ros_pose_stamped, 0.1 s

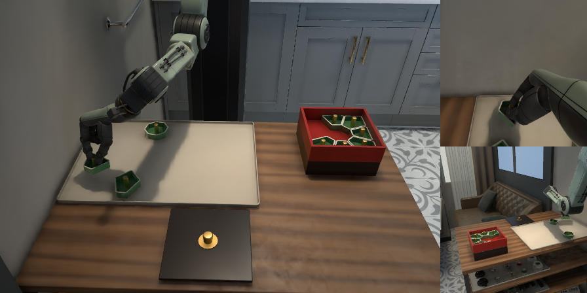R 653 -202 83, 30 -18 -94, -38 -92 6, 0, tips 19 42 149, 22 69 150, 8 53 80, -13 49 71. Camera 1348 238 707, -78 -12 -62, -15 99 0
pose: {position: {x: 0.6534, y: -0.2020, z: 0.0827}, orientation: {x: 0.967, y: -0.184, z: 0.165, w: 0.062}}
gripper: {position: 0.0001}
thumb: {thumb_x: 0.0193, thumb_y: 0.0416, thumb_z: 0.1490}
index: {index_x: 0.0215, index_y: 0.0686, index_z: 0.1502}
middle: {middle_x: 0.0079, middle_y: 0.0530, middle_z: 0.0801}
ring: {ring_x: -0.0133, ring_y: 0.0494, ring_z: 0.0713}

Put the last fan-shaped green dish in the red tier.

pose: {position: {x: 0.6372, y: -0.1581, z: 0.0916}, orientation: {x: 0.978, y: -0.107, z: 0.170, w: 0.049}}
gripper: {position: 0.0000}
thumb: {thumb_x: 0.0206, thumb_y: 0.0497, thumb_z: 0.1465}
index: {index_x: 0.0227, index_y: 0.0596, index_z: 0.1474}
middle: {middle_x: 0.0079, middle_y: 0.0530, middle_z: 0.0771}
ring: {ring_x: -0.0133, ring_y: 0.0498, ring_z: 0.0691}
